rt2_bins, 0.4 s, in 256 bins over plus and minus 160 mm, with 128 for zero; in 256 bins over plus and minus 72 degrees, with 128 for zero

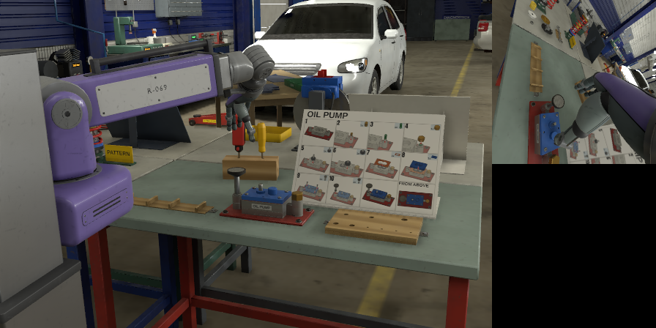R 549 -196 256, 17 -5 -98, 65 76 7, 93, tips 15 -10 122, 21 103 119, 4 105 123, -12 105 120, -29 101 99. Base. Camera -799 -708 563, 90 34 -27, 34 -94 -3

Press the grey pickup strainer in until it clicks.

1 128 128 128 128 128 128 0 128 128 128 128 128 128 128 128 128 128 128 128 128 128 128 128 128 128
